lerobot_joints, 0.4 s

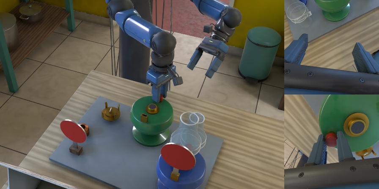R joints -11 28 77 0 -105 163, 590 -113 154, 0 0 -100, 47 -88 0, 25. L joints -2 0 107 39 -78 103, 524 64 184, 40 -63 -66, -91 -27 -30, 94. Torso joints 832. Base. Camera 1480 -463 1040, -70 22 -68, 28 96 3
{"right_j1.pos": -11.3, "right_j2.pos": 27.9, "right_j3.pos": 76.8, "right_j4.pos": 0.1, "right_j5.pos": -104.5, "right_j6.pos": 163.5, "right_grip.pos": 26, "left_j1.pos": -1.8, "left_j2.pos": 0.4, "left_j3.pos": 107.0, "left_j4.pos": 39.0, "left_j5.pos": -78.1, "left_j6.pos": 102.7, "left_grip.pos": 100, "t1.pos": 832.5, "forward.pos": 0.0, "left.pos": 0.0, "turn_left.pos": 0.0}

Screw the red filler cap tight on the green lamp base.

{"right_j1.pos": -11.3, "right_j2.pos": 28.1, "right_j3.pos": 76.9, "right_j4.pos": 0.1, "right_j5.pos": -104.9, "right_j6.pos": 168.3, "right_grip.pos": 39, "left_j1.pos": -1.8, "left_j2.pos": 0.3, "left_j3.pos": 107.0, "left_j4.pos": 39.0, "left_j5.pos": -78.0, "left_j6.pos": 102.7, "left_grip.pos": 100, "t1.pos": 832.6, "forward.pos": 0.0, "left.pos": 0.0, "turn_left.pos": 0.0}
